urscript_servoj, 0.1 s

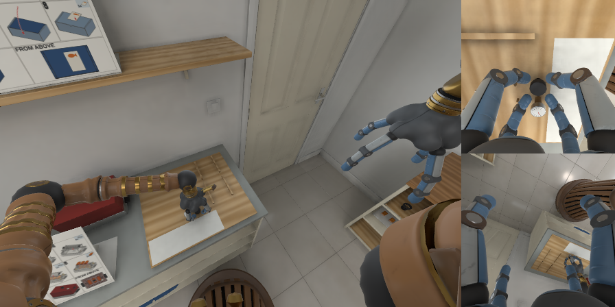R joints 104 95 -64 136 113 -104 -54, 356 -481 529, 0 0 -100, 0 100 0, 195, tips 0 -110 179, 109 0 179, 0 109 179, -109 0 179. L joints 45 68 -119 115 57 -75 145, 497 119 46, 0 0 -100, -42 -91 0, 48, tips 0 34 179, 34 0 179, 0 -34 178, -34 0 178. Torso joints 523. Base. Camera 113 -12 906, 66 -8 -75, -12 -99 0
servoj([1.8215, 1.6582, -1.1149, 2.3770, 1.9648, -1.8104, -0.9469]) # right
rq_move(0) # right
set_thumb([0.000, -0.110, 0.179]) # right
set_index([0.109, 0.000, 0.179]) # right
set_middle([0.000, 0.109, 0.179]) # right
set_ring([-0.109, 0.000, 0.179]) # right
servoj([0.7807, 1.1904, -2.0798, 2.0062, 0.9958, -1.3155, 2.5352]) # left
rq_move(193) # left
set_thumb([0.000, 0.034, 0.179]) # left
set_index([0.034, 0.000, 0.179]) # left
set_middle([0.000, -0.034, 0.178]) # left
set_ring([-0.034, 0.000, 0.178]) # left
set_torso([0.523])
set_base([0.000, 0.000, 0.0000])

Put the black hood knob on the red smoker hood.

servoj([1.8217, 1.6587, -1.1139, 2.3766, 1.9659, -1.8108, -0.9472]) # right
servoj([0.7807, 1.1847, -2.0881, 1.9974, 0.9863, -1.3061, 2.5339]) # left
rq_move(192) # left
set_thumb([0.000, 0.034, 0.178]) # left
set_ring([-0.034, 0.000, 0.179]) # left
